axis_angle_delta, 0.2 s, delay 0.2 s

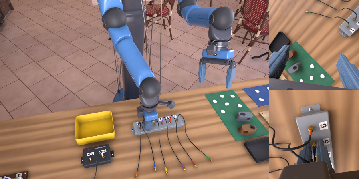R 538 -157 37, 0 0 -100, -99 14 0, 14. L 566 99 233, 41 -10 -91, -85 -39 -35, 94. Camera 924 -349 688, -66 23 -71, 34 94 -1

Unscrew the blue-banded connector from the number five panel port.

right position: 0.0 -0.1 -0.1; rotation: 0.13 -0.07 0.99 0.1; gripper: 0.7
left position: 0.0 0.0 0.0
